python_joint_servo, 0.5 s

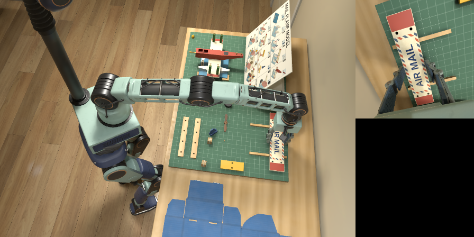R joints 38 70 17 37 -17 74 -83, 614 -373 898, 0 0 -100, -83 57 0, 59. Torso joints 378. Base. Camera -35 -756 2176, 21 45 -87, 90 -44 -1
arm.servo_j([0.663, 1.227, 0.305, 0.651, -0.298, 1.293, -1.443])
arm.gripper.move(0.059)
torso.move(0.378)
base.move(0.000, 0.000, 0.000)

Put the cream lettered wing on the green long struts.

arm.servo_j([0.747, 0.984, 0.360, 1.002, -0.320, 1.206, -1.394])
arm.gripper.move(0.053)
